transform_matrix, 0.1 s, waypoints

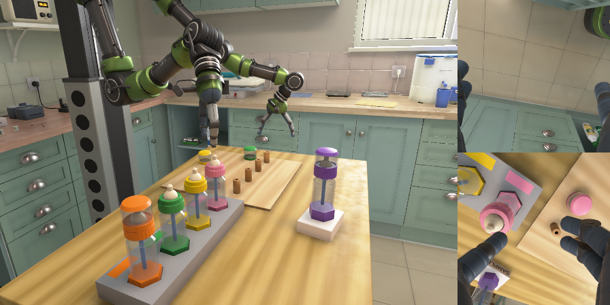R 514 -416 1056, -2 1 -100, -46 89 2, 55, tips 0 -37 145, 12 36 147, -12 35 146. L 601 221 896, 0 0 -100, -100 0 0, 126, tips 0 75 145, 12 -74 147, -12 -74 147. Base. Camera 748 -1087 1262, -26 91 -33, 96 26 -2
right matrix: -0.886 -0.464 -0.015 0.514 -0.464 0.886 0.011 -0.416 0.008 0.017 -1.000 1.056; gripper: 0.055; thumb: 0.000 -0.037 0.145; index: 0.012 0.036 0.147; middle: -0.012 0.035 0.146
left matrix: 0.000 -1.000 -0.004 0.601 -1.000 0.000 0.001 0.221 -0.001 0.004 -1.000 0.896; gripper: 0.126; thumb: 0.000 0.075 0.145; index: 0.012 -0.074 0.147; middle: -0.012 -0.074 0.147
base: 0.000 0.000 0.000

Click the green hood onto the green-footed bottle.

right matrix: -0.786 -0.618 -0.009 0.519 -0.618 0.786 0.008 -0.347 0.003 0.012 -1.000 1.047; gripper: 0.056; middle: -0.012 0.036 0.146
left matrix: 0.000 -1.000 -0.002 0.601 -1.000 0.000 0.001 0.221 -0.001 0.002 -1.000 0.896
